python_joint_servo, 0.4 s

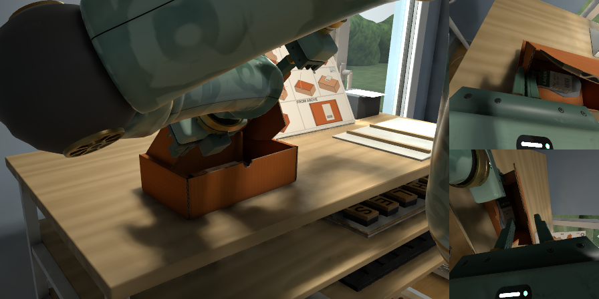R joints 107 -4 -104 114 83 -109 69, 416 94 236, 74 13 -66, 67 -5 74, 40. L joints 56 54 -81 127 31 -83 106, 485 199 112, 78 -6 -62, -5 -100 3, 2. Torso joints 378. Base. Camera -51 585 322, 71 -64 -31, -67 -74 0
right.servo_j([1.861, -0.068, -1.822, 1.998, 1.449, -1.895, 1.200])
right.gripper.move(0.040)
left.servo_j([0.975, 0.946, -1.419, 2.224, 0.536, -1.448, 1.854])
left.gripper.move(0.002)
torso.move(0.378)
base.move(0.000, 0.000, 0.000)

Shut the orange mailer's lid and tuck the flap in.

right.servo_j([1.784, -0.058, -1.852, 1.901, 1.328, -1.809, 1.088])
left.servo_j([0.975, 0.947, -1.418, 2.223, 0.538, -1.443, 1.855])
left.gripper.move(0.000)
